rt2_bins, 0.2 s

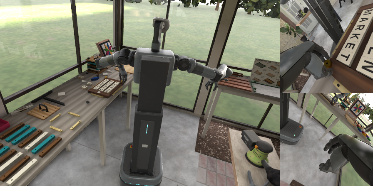R 372 -618 937, -1 -2 -100, 28 96 -2, 44, tips 17 17 124, 26 77 125, 6 77 124, -13 40 67. L 454 289 894, 0 1 -100, 75 67 0, 32, tips 17 -23 123, 26 -72 125, 6 -71 125, -13 -40 67. Base. Camera -1212 63 1744, 86 1 -51, 6 -100 8

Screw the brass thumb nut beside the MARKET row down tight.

0 128 128 128 128 128 128 139 128 128 128 128 128 128 128 128 128 128 128 128 128 128 128 128 126 195 169 128 128 128 128 128 128 128 128 128 128 128 128 128 128 128
